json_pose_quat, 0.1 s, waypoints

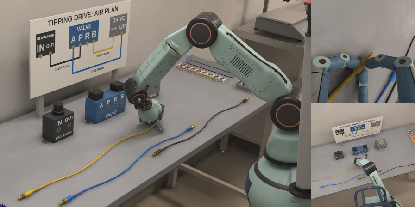R 444 -213 862, -25 -63 -74, -94 -2 34, 12, tips 0 -15 132, 12 6 131, -12 8 132. Base. Camera 76 1590 1769, 19 -89 -41, -96 -25 9
{"arm": {"position": [0.444, -0.213, 0.862], "rotation": [0.344, 0.705, -0.609, 0.119], "gripper": 0.012, "thumb": [0.000, -0.015, 0.132], "index": [0.012, 0.006, 0.131], "middle": [-0.012, 0.008, 0.132]}, "base": [0.000, 0.000, 0.000]}

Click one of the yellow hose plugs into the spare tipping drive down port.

{"arm": {"position": [0.445, -0.213, 0.872], "rotation": [0.378, 0.695, -0.598, 0.131], "gripper": 0.000, "thumb": [0.000, -0.011, 0.129], "index": [0.009, 0.005, 0.131], "middle": [-0.007, 0.003, 0.128]}, "base": [-0.001, 0.000, 0.000]}
